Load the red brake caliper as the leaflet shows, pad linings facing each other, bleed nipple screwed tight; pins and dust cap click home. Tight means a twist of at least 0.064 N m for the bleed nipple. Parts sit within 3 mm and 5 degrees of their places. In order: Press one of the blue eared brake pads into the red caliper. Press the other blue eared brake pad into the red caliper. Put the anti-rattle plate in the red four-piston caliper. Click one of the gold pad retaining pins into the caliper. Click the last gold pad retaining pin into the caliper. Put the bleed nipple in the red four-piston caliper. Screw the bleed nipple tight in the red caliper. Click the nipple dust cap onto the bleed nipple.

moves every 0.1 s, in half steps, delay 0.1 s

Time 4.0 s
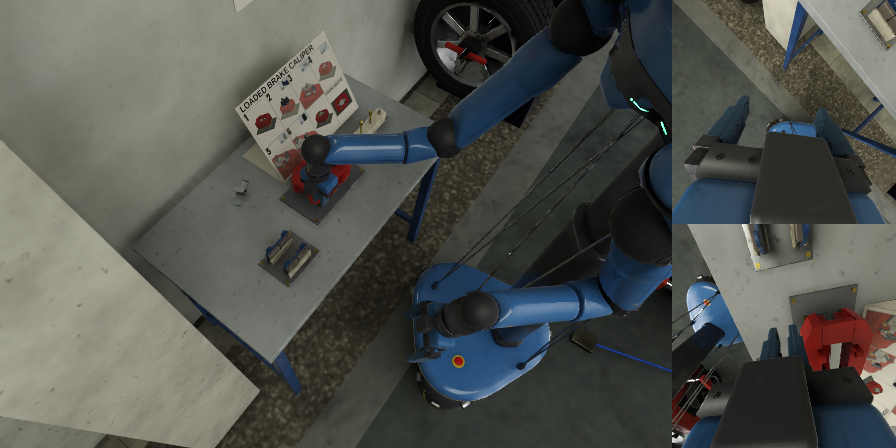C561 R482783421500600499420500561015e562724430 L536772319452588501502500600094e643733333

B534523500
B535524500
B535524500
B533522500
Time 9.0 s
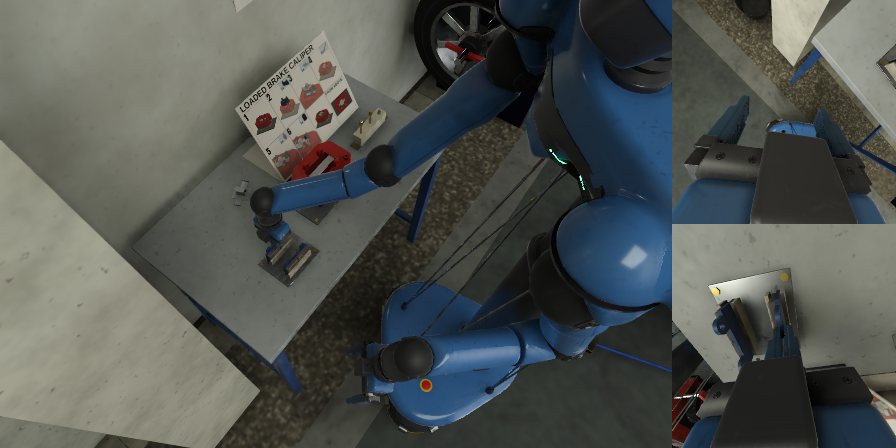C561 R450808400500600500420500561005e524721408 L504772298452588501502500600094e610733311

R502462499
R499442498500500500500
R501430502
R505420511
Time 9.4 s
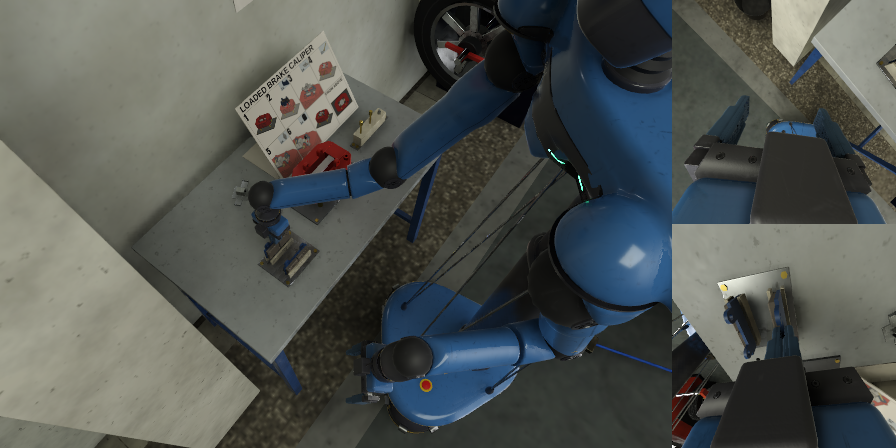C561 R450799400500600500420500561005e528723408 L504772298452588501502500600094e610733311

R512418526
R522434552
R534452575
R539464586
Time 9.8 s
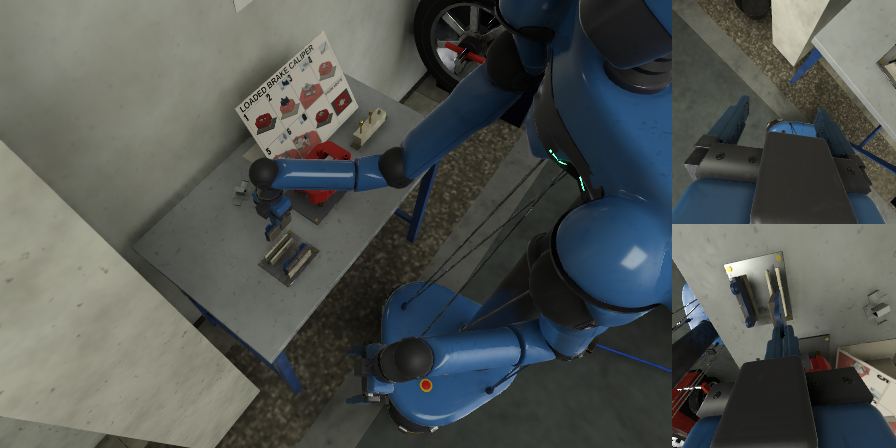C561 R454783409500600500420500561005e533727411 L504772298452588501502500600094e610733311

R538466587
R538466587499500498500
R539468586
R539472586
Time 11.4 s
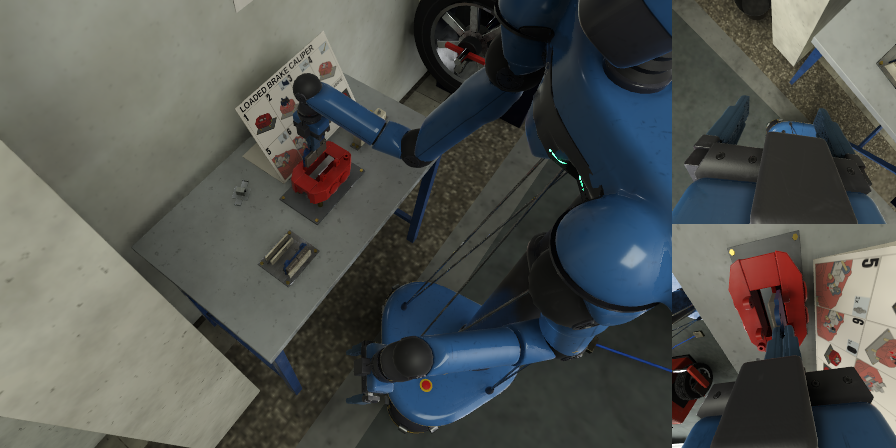C561 R478774464501600499420501561005e547732429 L504772298452588501502500600094e610733311

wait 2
R500514500499500498500
R500530500
R500534500
R500530500
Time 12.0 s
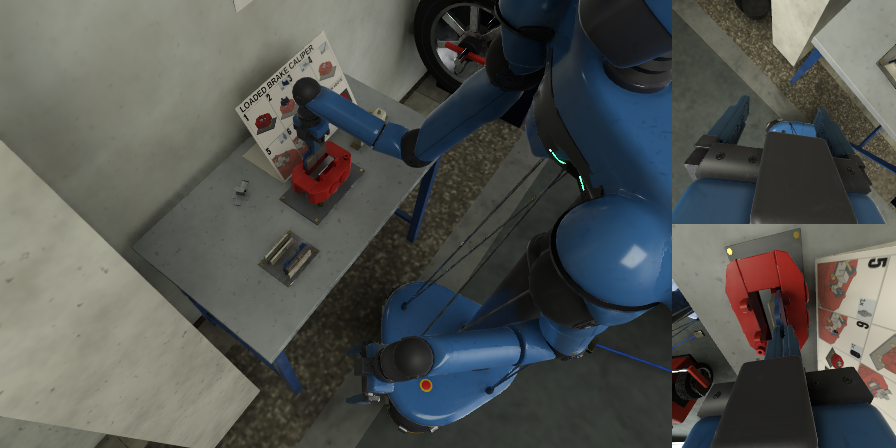C561 R478778464502600499420502561005e547732429 L504772298452588501502500600094e610733311

R502524499
R502516499
R500506500
R502500499
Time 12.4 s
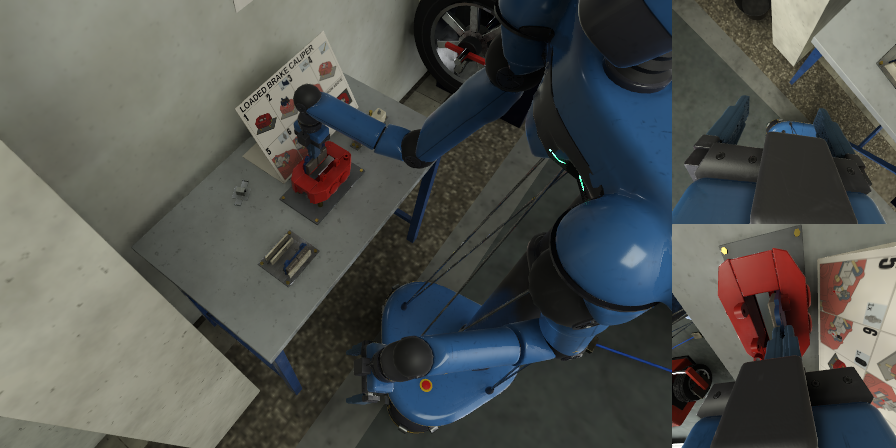C561 R478783464502600499420502561005e548732429 L504772298452588501502500600094e610733311

hold
hold
R500516500
R500532500
R500536500
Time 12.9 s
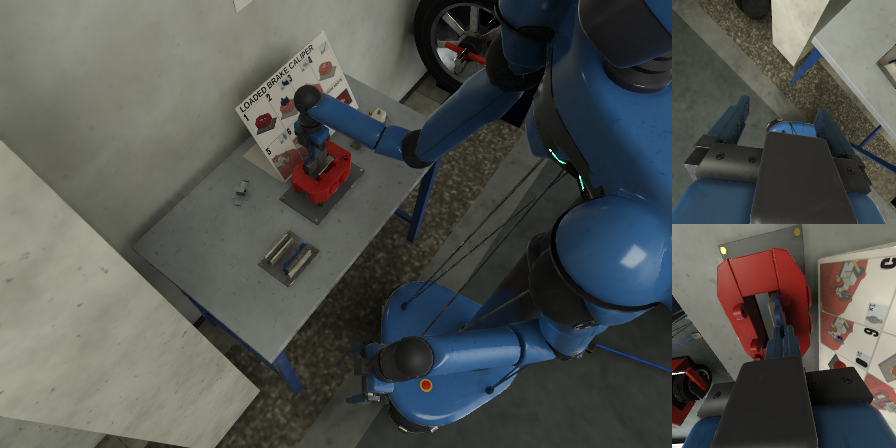C561 R478785464502600499420502561005e548732429 L504772298452588501502500600094e610733311

R500532500
R502524499
R502516499
hold
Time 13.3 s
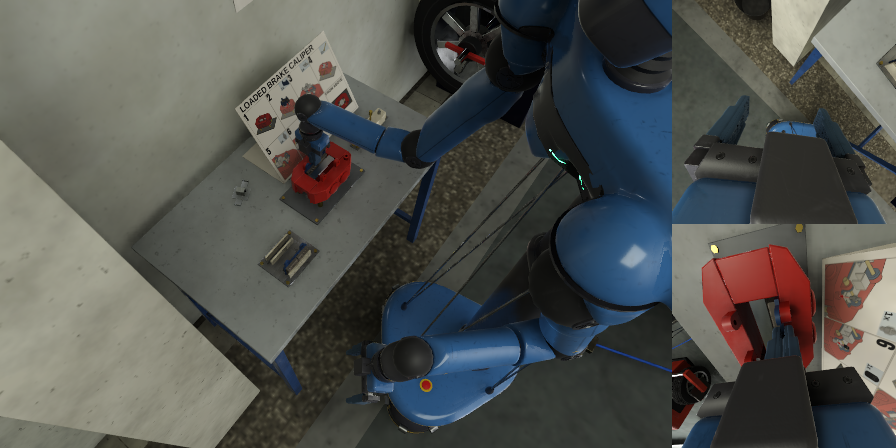C561 R478793464502600499420502561005e548732429 L504772298452588501502500600094e610733311

hold
hold
hold
R501504497497500499510
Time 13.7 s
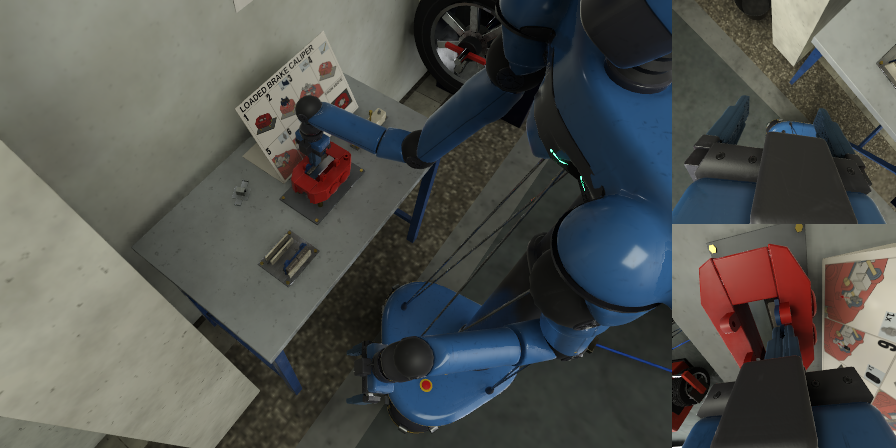C561 R478793464501600499420501561005e549733429 L504772298452588501502500600094e610733311

hold
hold
hold
hold
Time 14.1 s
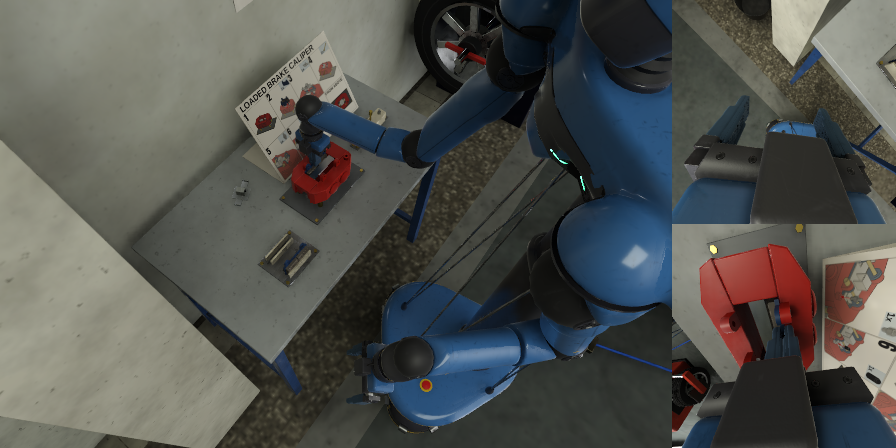C561 R478793464501600499420502561005e548732429 L504772298452588501502500600094e610733311

R497506503500500500500
hold
hold
R498478501
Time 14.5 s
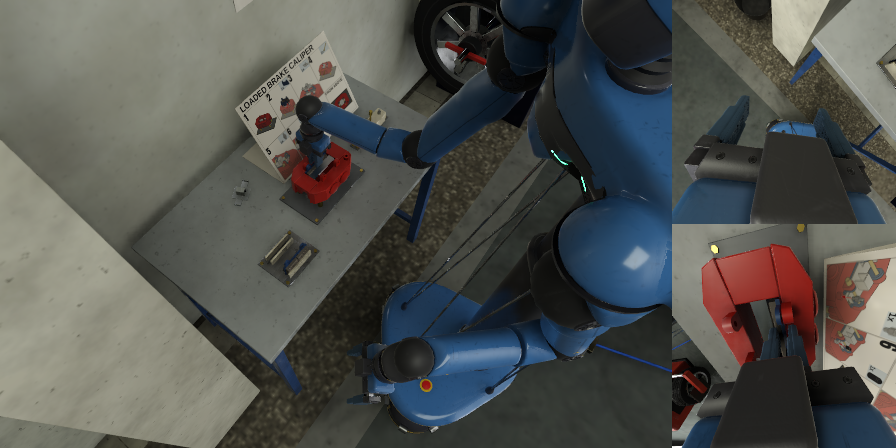C561 R478793464502600499420502561014e548732429 L504772298452588501502500600094e610733311

R497454497
R492452469
R489464437
R484480415
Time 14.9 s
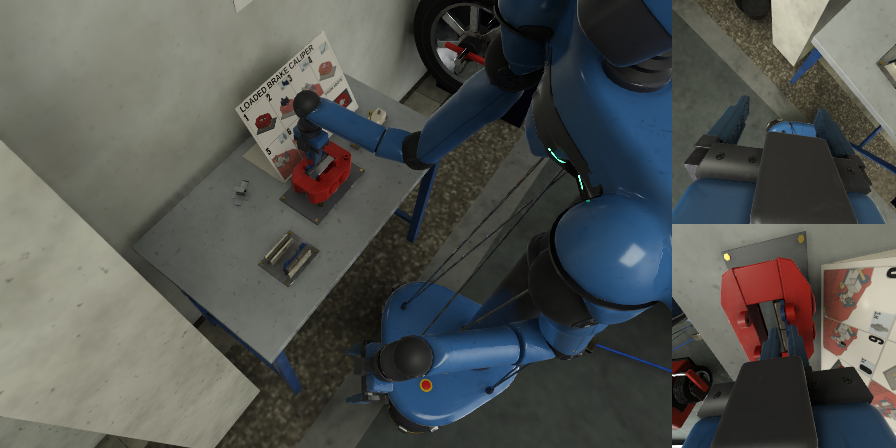C561 R477785459502600499420502561015e549733428 L504772298452588501502500600094e610733311

R481492405
R482504401500500500500
R480510402
R480516403
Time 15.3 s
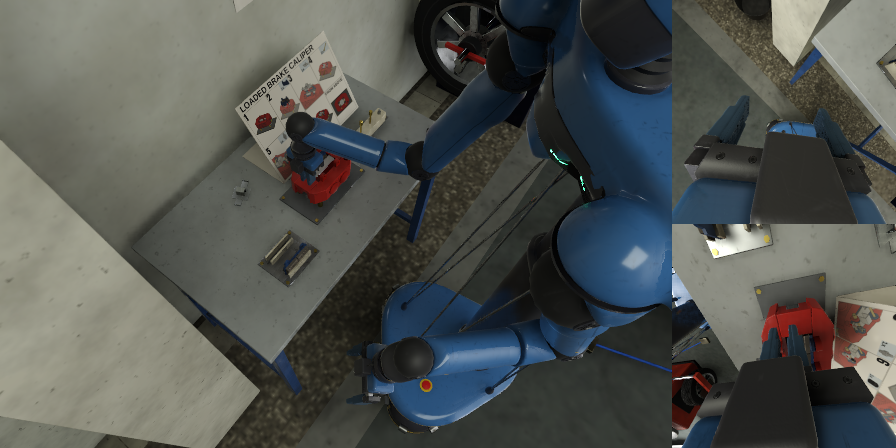C561 R473784438502600499420502561015e550734421 L504772298452588501502500600094e610733311

R480518403
R480520403501500502500
R480520402
R480518403
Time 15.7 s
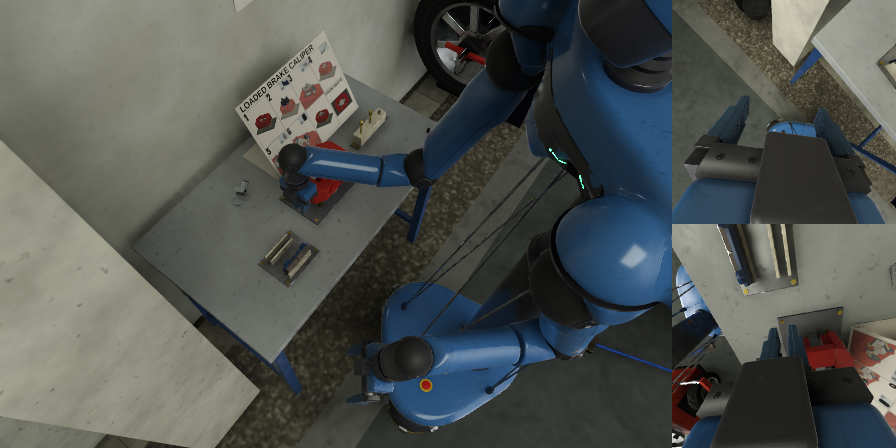C561 R469789417501600500421501561015e549734415 L504772298452588501502500600094e610733311

R480518403
R481520405
R483520413499500503500
R490524440
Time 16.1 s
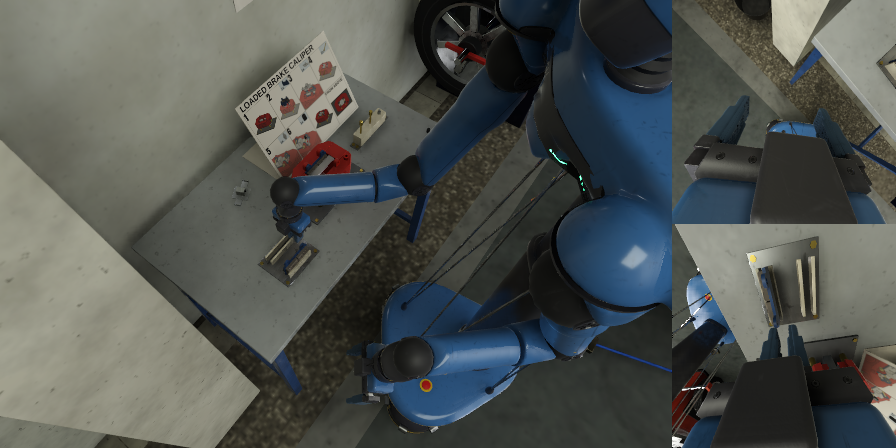C561 R465793396501600500421501561015e544732409 L504772298452588501502500600094e610733311

R494524468
R499516490
R499504498
hold
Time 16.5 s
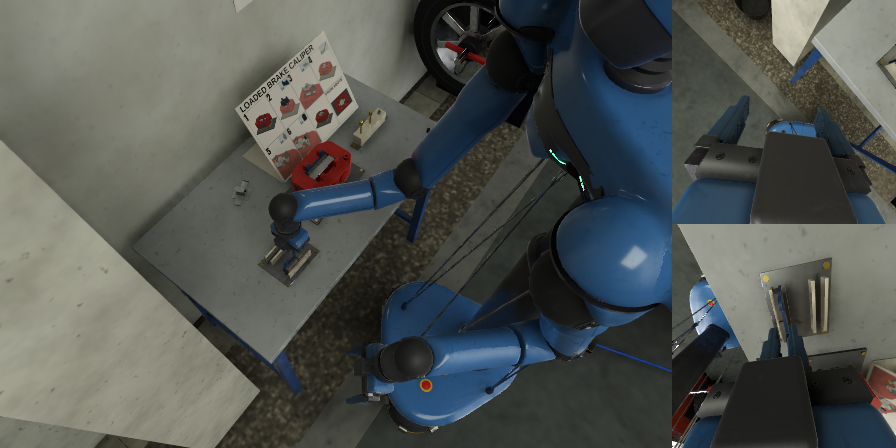C561 R464797389500600500421500561015e542731406 L504772298452588501502500600094e610733311

hold
hold
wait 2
R501516502
R499534503
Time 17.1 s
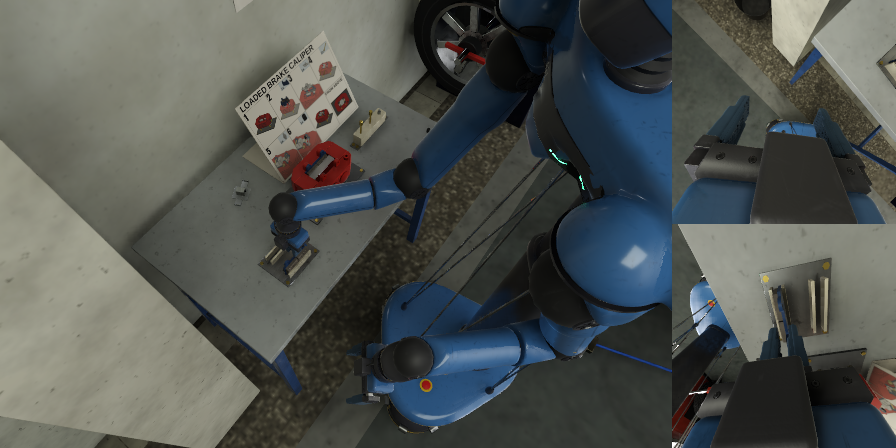C561 R464797389500600500421500561015e542731406 L504772298452588501502500600094e610733311

R498540501
R498538501
R500530500
R500518500
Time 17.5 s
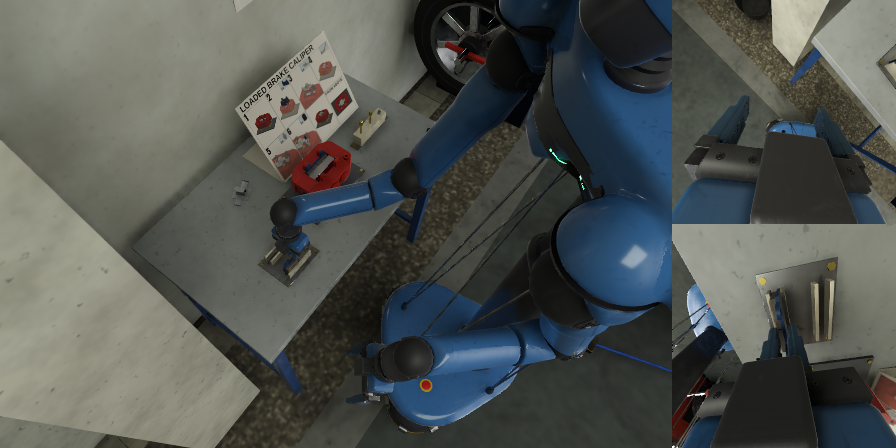C561 R464805390500600500421500561015e540730406 L504772298452588501502500600094e610733311

hold
hold
R502500499500500500485
hold
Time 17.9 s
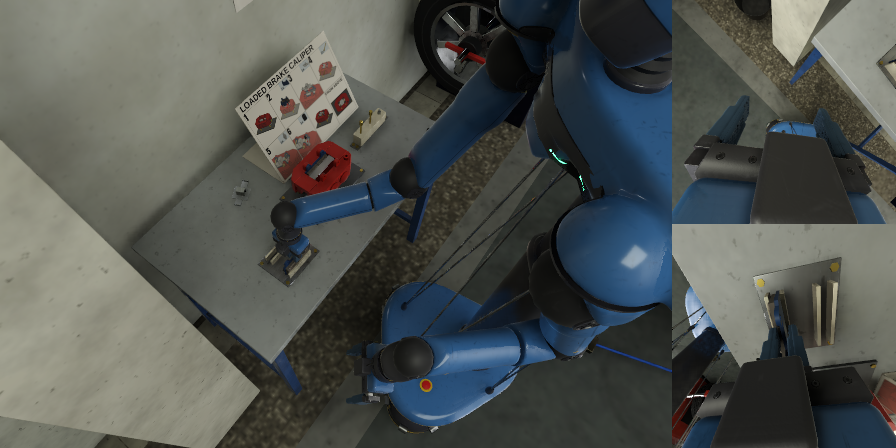C561 R464807390500600500421500561015e540730405 L504772298452588501502500600094e610733311

R500500500
hold
hold
hold
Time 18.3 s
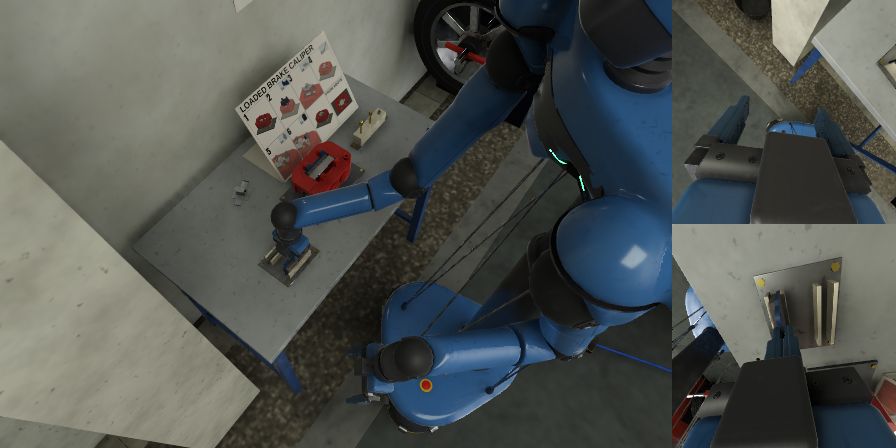C561 R464808390500600500421500561005e540730405 L504772298452588501502500600094e610733311

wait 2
R500480500
R500458500
R501440502
R499434511500504500500
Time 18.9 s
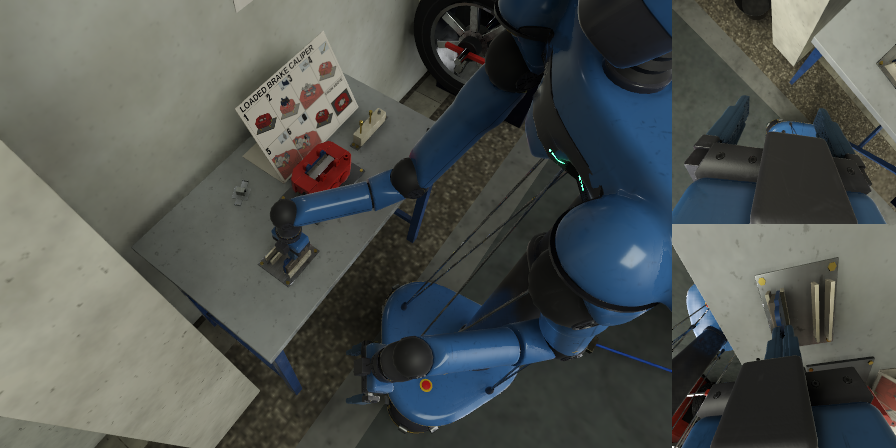C561 R464803390500600500421500561005e541731406 L504772298452588501502500600094e610733311

R493438544500516500500
R487450579500528500500
R484458595500534500500
R482458598500536500500
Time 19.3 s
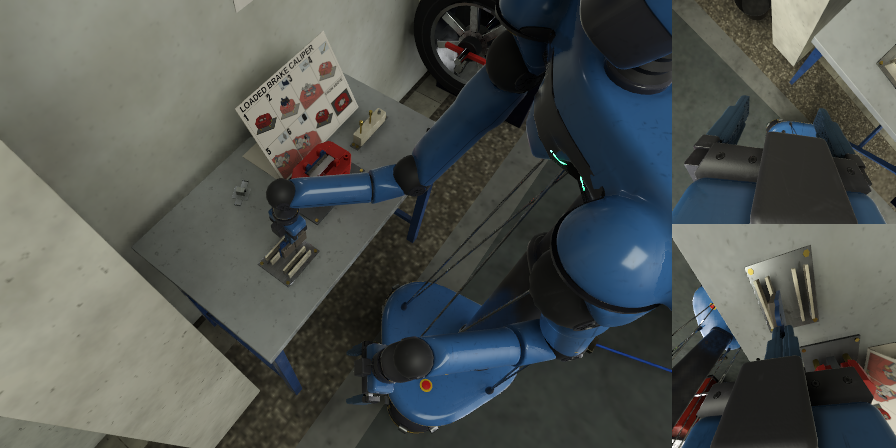C561 R462791399500600500428500569005e542731409 L504772298452588501502500600094e610733311

R482456598500536500500
R487456594502534499500
R501456590502536499500
R517456587500536500500
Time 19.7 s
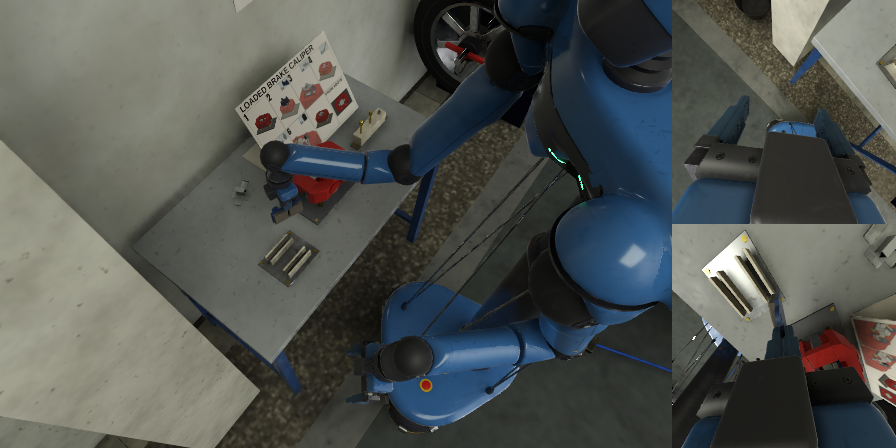C561 R459782420500600499449501586005e538730416 L504772298452588501502500600094e610733311

R541458579500536500500
R562464571500536500500
R575474567500534500500
R580484567502534499500
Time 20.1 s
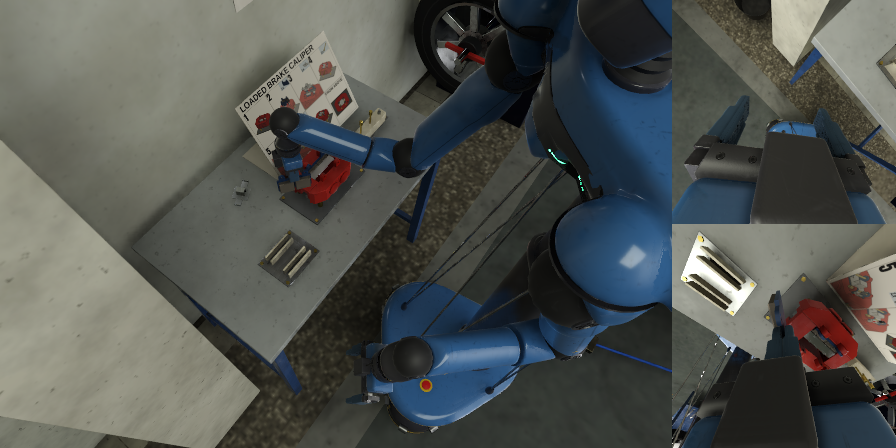C561 R466773438500600499475501597005e543731421 L504772298452588501502500600094e610733311

R579494565502534499500
R575500560499532498500
R556504545499526498500
R534506529502524499500
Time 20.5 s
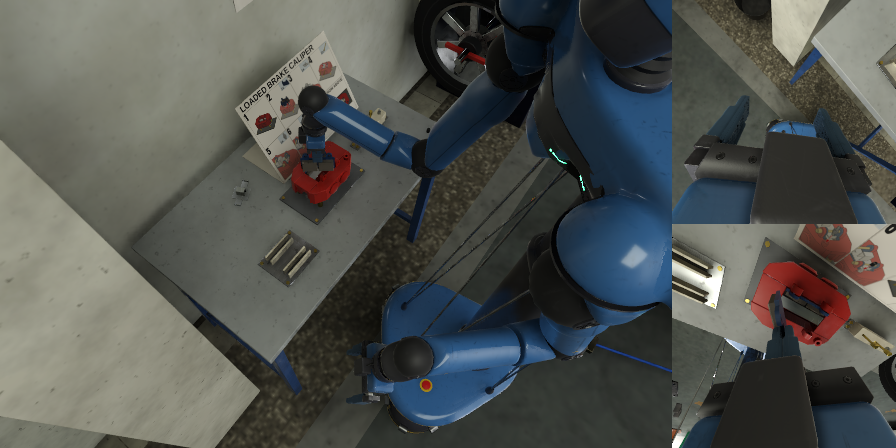C561 R483772453500600499500501600005e554735424 L504772298452588501502500600094e610733311

R516506512502554499500
R504500501500588500500
R499498498500602500500
R500498500500606500500
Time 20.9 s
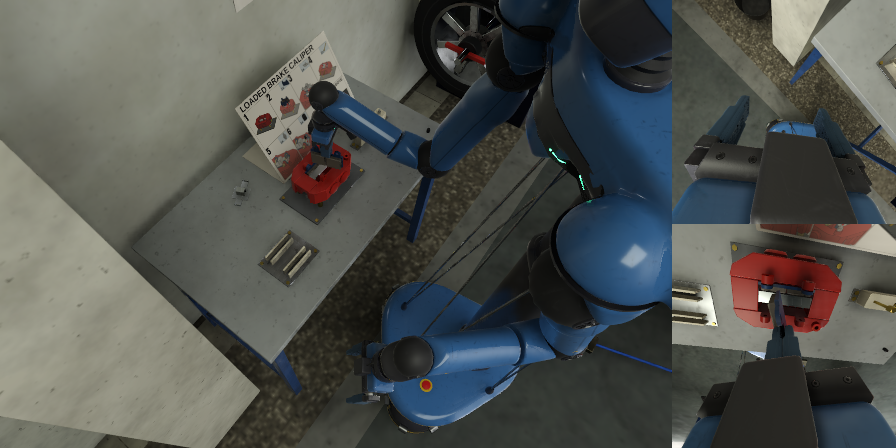C561 R488773457500600500541500591005e557736424 L504772298452588501502500600094e610733311

R500496500498608501500
R500496500498608501500
R500498500500606500500
R500498500500606500500
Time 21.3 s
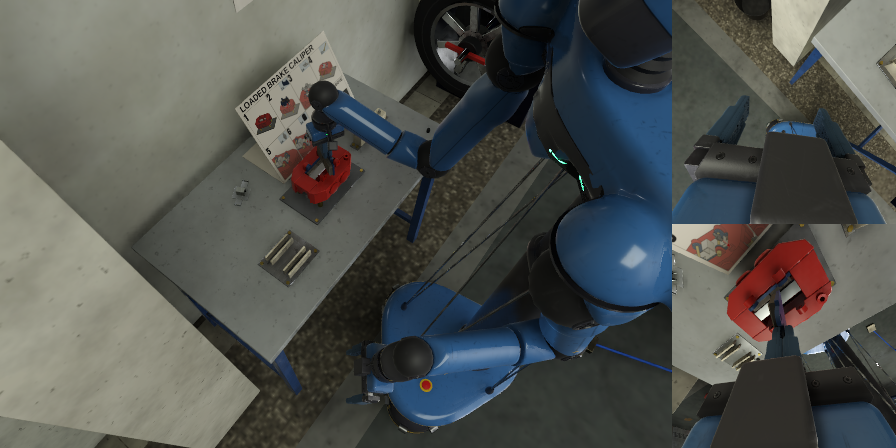C561 R488773457500600499594500533005e557736424 L504772298452588501502500600094e610733311

R502496499500606500500
R502496499500602500500
R500498500500574500500
R500498500501540502500
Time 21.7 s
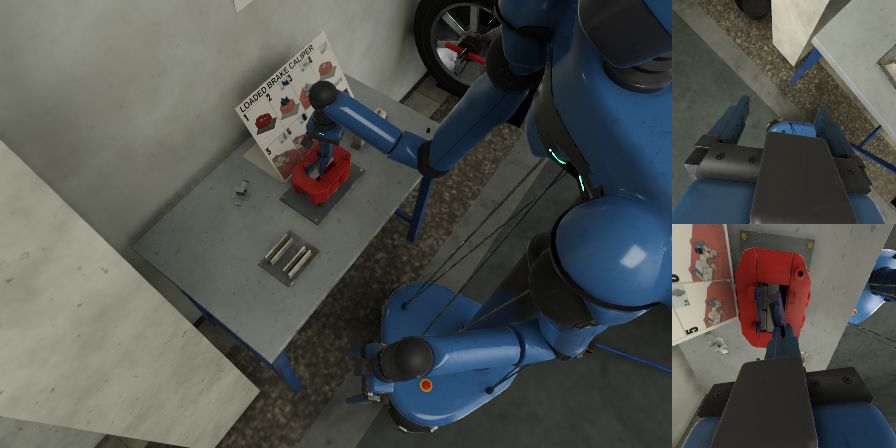C561 R488773457500600500590500456005e557736424 L504772298452588501502500600094e610733311

R500496500503518501500
hold
hold
hold
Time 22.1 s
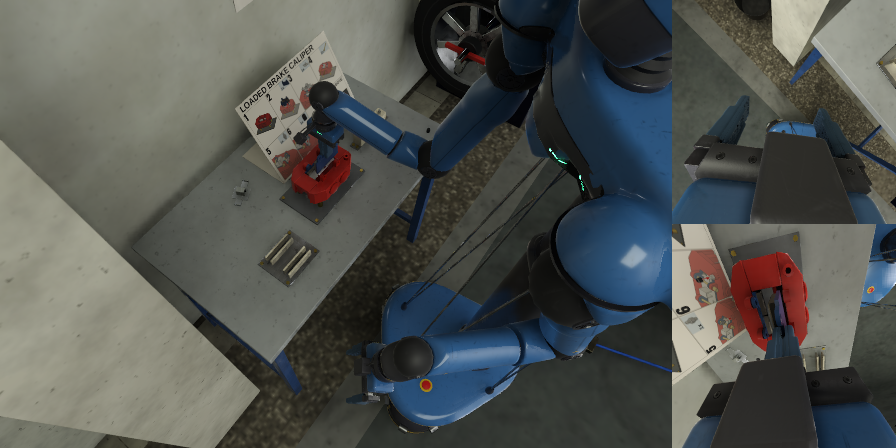C561 R488773457499600501579501439005e557736424 L504772298452588501502500600094e610733311

hold
hold
R502498499
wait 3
R501516497
R501534497
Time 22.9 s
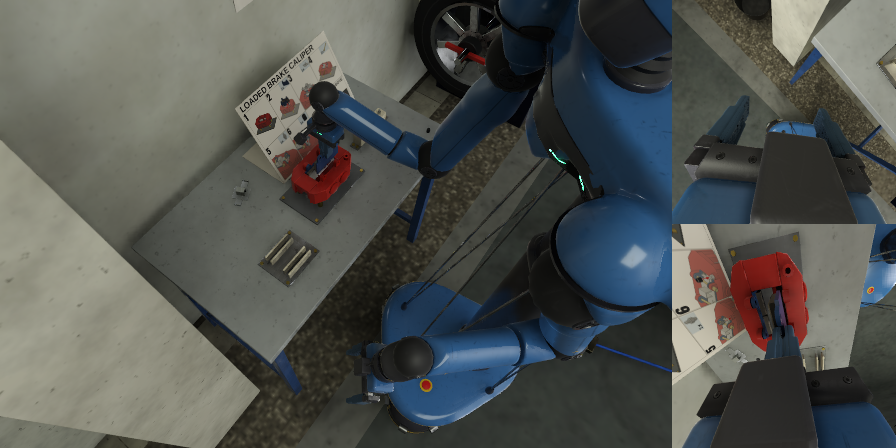C561 R488773457499600501580501439005e558736423 L504772298452588501502500600094e610733311

R503538497
R502532499
R502526499
R502518499
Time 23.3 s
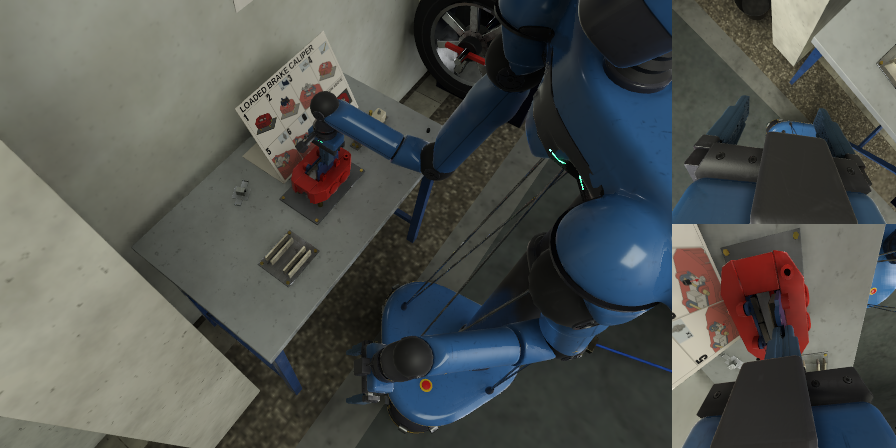C561 R488782456500600501580501439005e560737423 L504772298452588501502500600094e610733311

R502510499
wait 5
R502496499
hold
R502496499
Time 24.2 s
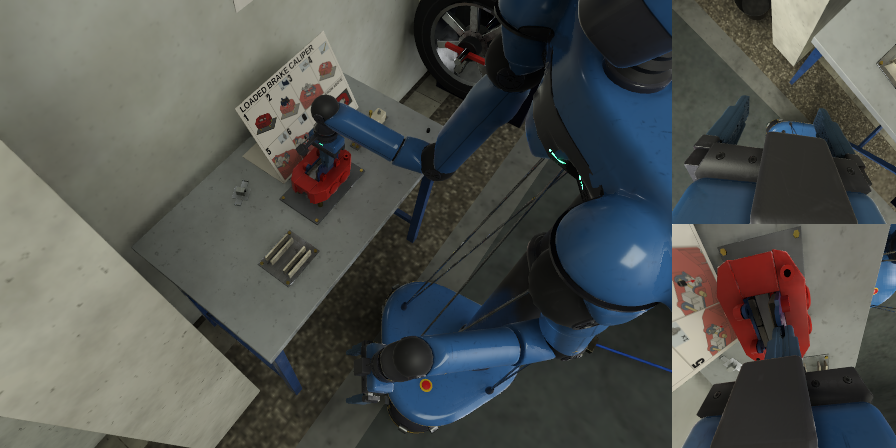C561 R488784456499600501580501439005e560737422 L504772298452588501502500600094e610733311

hold
R502496499
R502500499500500500500
R502514499
R502530499
R502536499
R502534499
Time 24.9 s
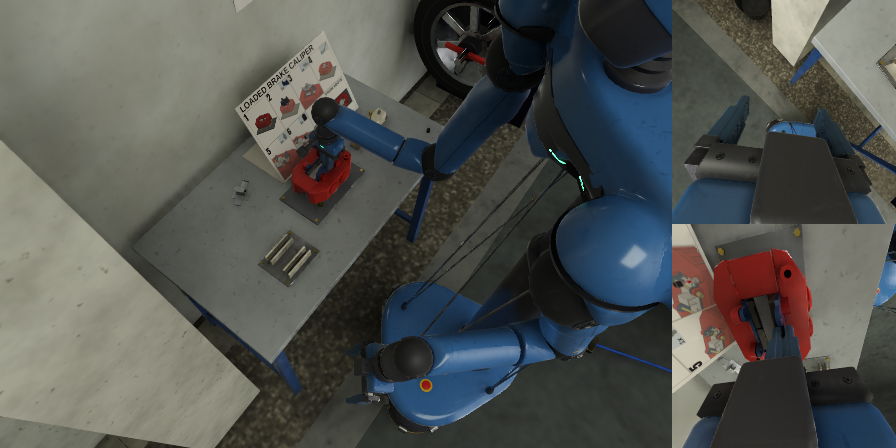C561 R488787456499600501580501439005e561737422 L504772298452588501502500600094e610733311

R502526499
R502516499
R502506499
hold
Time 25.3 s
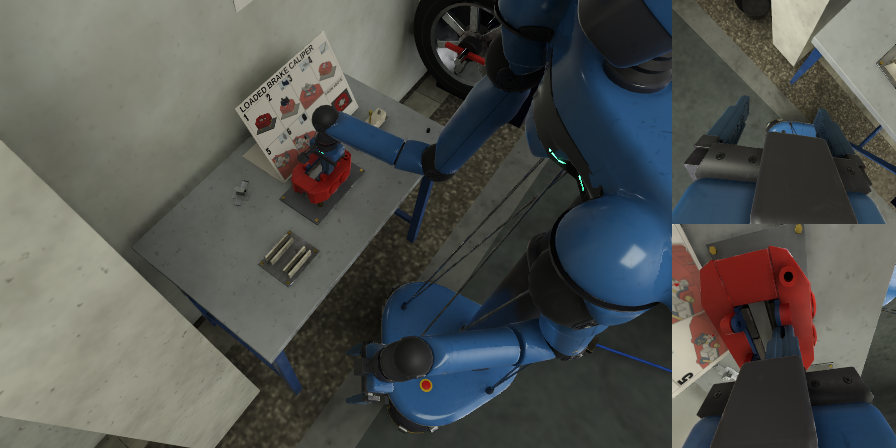C561 R488793456499600501580501439005e561737422 L504772298452588501502500600094e610733311

hold
hold
R502504499500500500510
hold
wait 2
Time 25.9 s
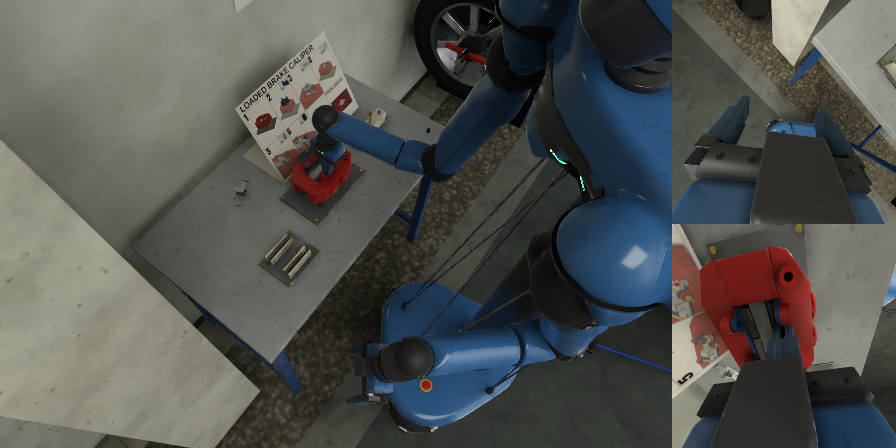C561 R488793456499600501580501439005e561737422 L504772298452588501502500600094e610733311

hold
hold
hold
hold
R504476499
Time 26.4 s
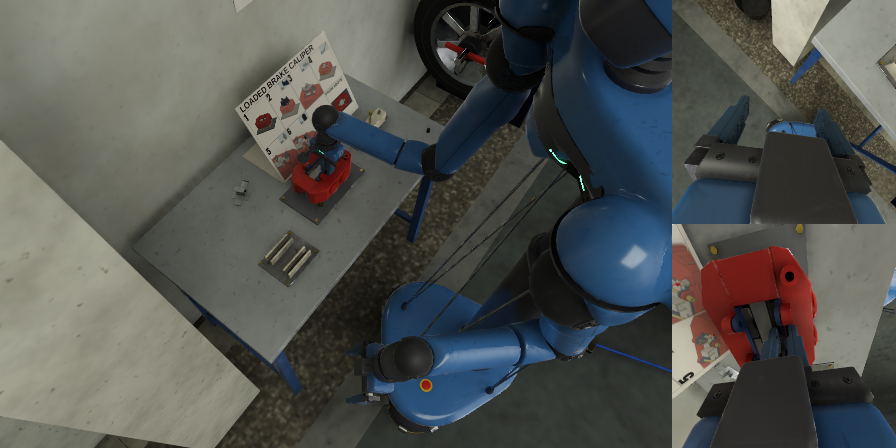C561 R488793456499600501580501439014e561737422 L504772298452588501502500600094e610733311

R501450497500496500540
R491450497505484503540
R481468493509470503540
R470484491509464503540
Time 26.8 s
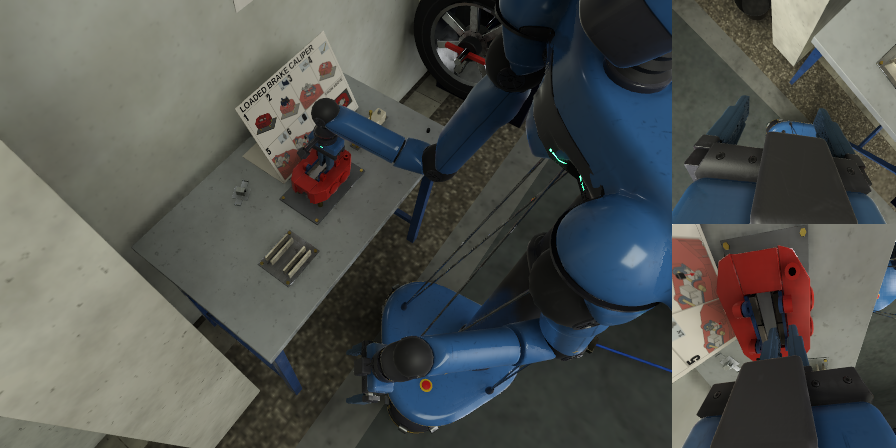C561 R487785456497600503584504446015e561737422 L504772298452588501502500600094e610733311

R462494491509464503540
R459498490511464503540
R457498488511466503530
R458500488509466503500
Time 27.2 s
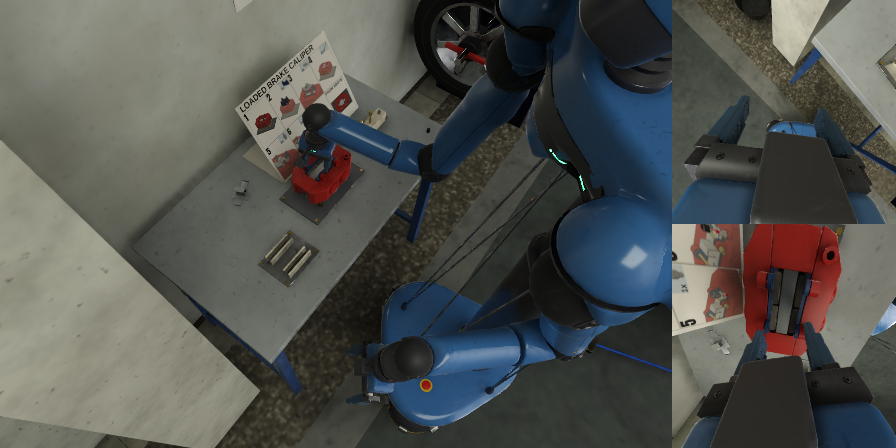C561 R479783453493599510596509472062e558736421 L504772298452588501502500600094e610733311

R458500488510464505500
R458498488512464505500
R458498488512464505500
R458502488509466503500
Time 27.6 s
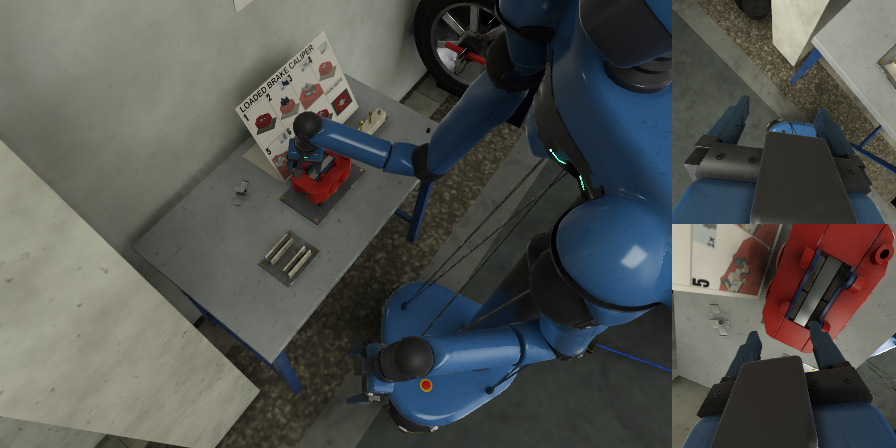C561 R469783451487598516599513500070e554735421 L504772298452588501502500600094e610733311

R457502488509466503500
R457502490510464505500
R460506487510464505500
R460508487512464505500
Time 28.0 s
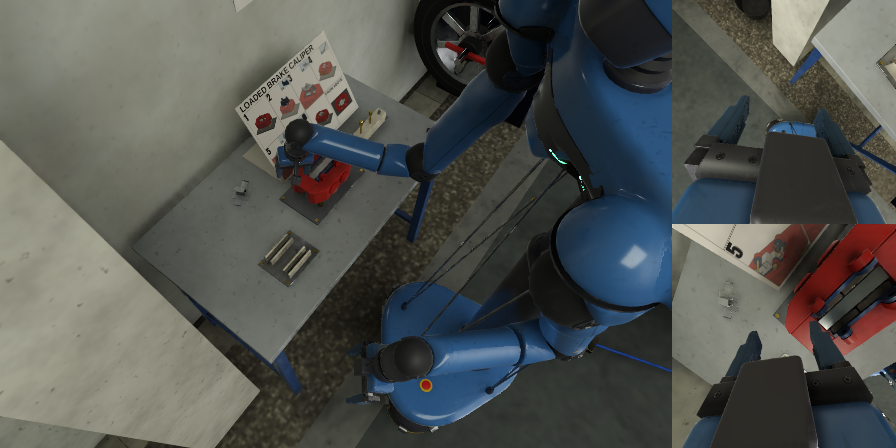C561 R460784448480596518595515527070e550734420 L504772298452588501502500600094e610733311

R461508489512464505500
R461510489509466503500
R461514489509466503500
R462518491510464505500
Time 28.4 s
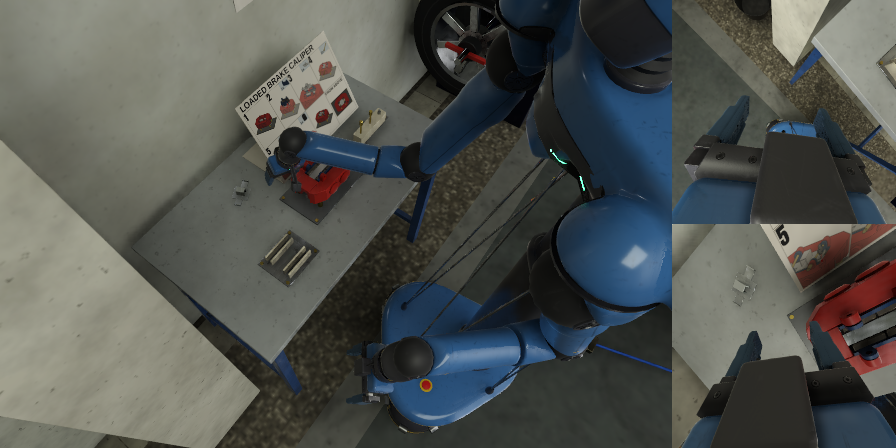C561 R451787445472594520584514553070e547733419 L504772298452588501502500600094e610733311

R465520490510464505500
R470524491511466503500
R474526491511466503500
R477528493510464505500
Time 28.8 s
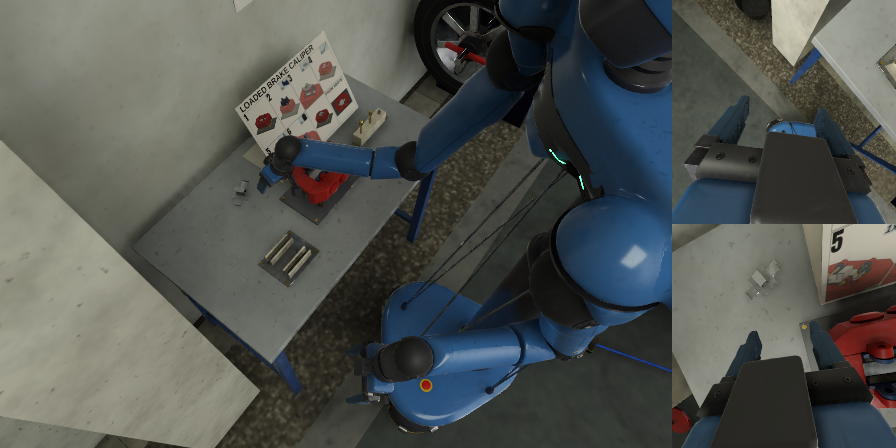C561 R444792443464592519566510574070e544732419 L504772298452588501502500600094e610733311

R479532494510464505500
R484536497510464505500
R487540498510466505500
R489540497509466503500
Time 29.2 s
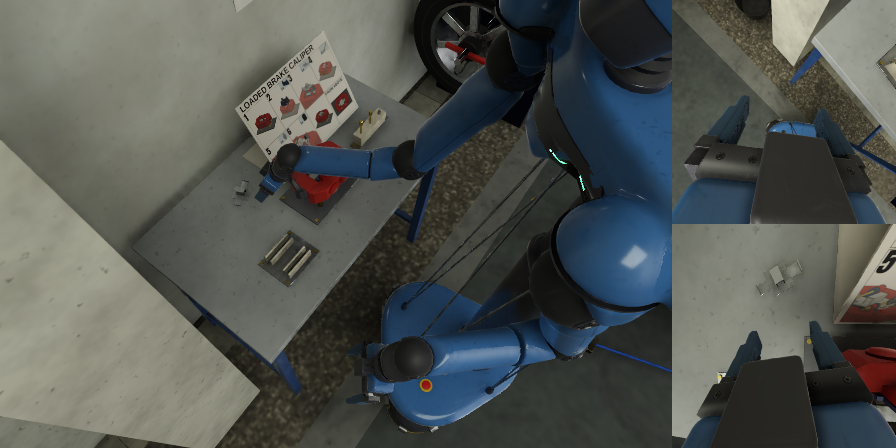C561 R439799442456589515543506590070e542731420 L504772298452588501502500600094e610733311

R489536497511466503500
R491528497508474504500
R495520497505484503500
R499510498503492501500
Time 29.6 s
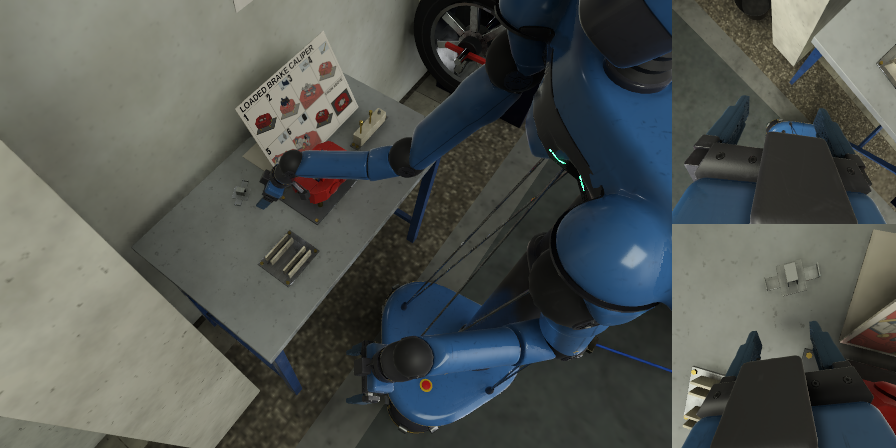C561 R437807441452587510522501598070e540730421 L504772298452588501502500600094e610733311

hold
hold
hold
B503499500
B509497500
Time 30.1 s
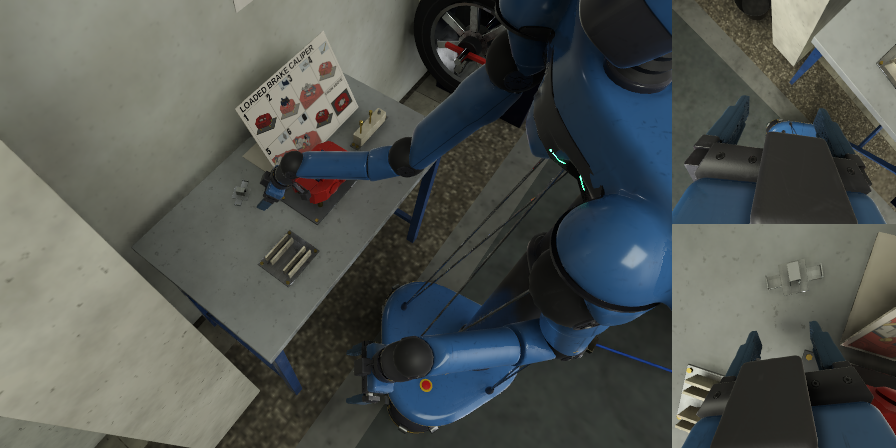C561 R437808441451587510520500598070e540730421 L504772298452588501502500600094e610733311

B516493500
B523489500
R493506504 B529486500
B532485500
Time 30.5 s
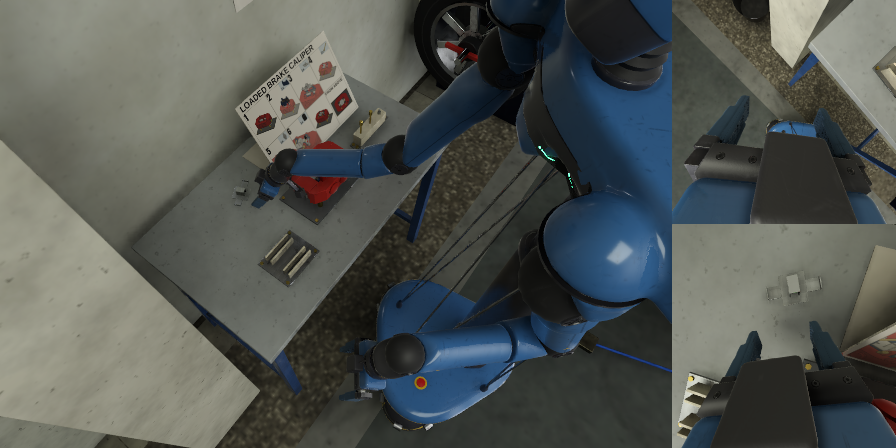C561 R432807444451586510520500598070e534730424 L498772300452587501502500600094e603733314

B531485500
B527487500
B521490500
B514494500
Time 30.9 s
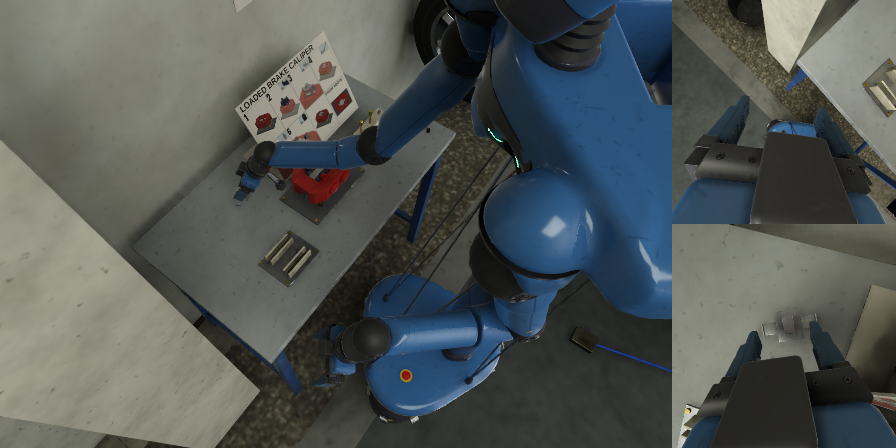C561 R417808451451587510520500598070e520730431 L483772308452588501502500600094e590733321

hold
hold
hold
hold
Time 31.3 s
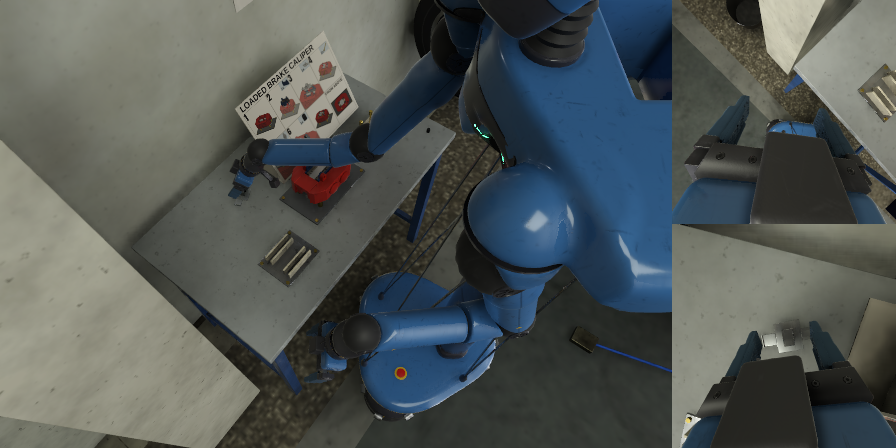C561 R414808452451587510520500598070e517730432 L480772309452588501502500600094e587733322

hold
hold
hold
hold
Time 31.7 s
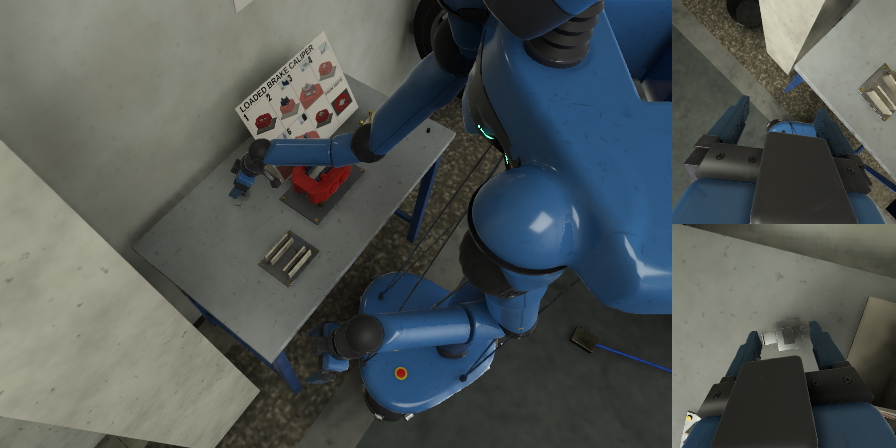C561 R414808452451587510520500598070e517730432 L481772309452588501502500600094e587733322

hold
hold
R504510499
R504522501
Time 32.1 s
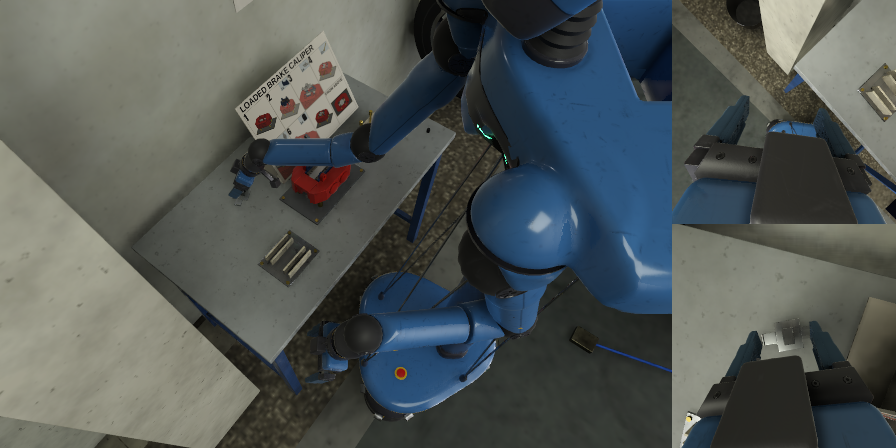C561 R414808452451587510520500598070e517730432 L481772309452588501502500600094e587733322

R503516501
R500504500
hold
hold
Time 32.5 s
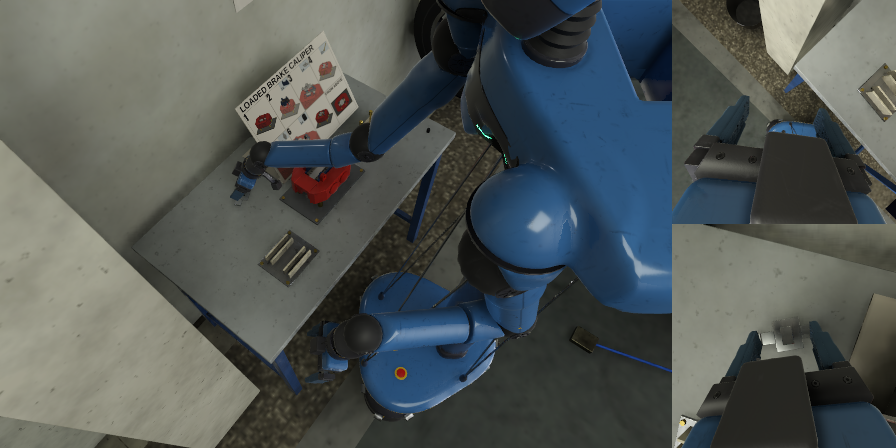C561 R414811452451587510520500598070e516730432 L481772309452588501502500600094e587733322

hold
hold
hold
hold
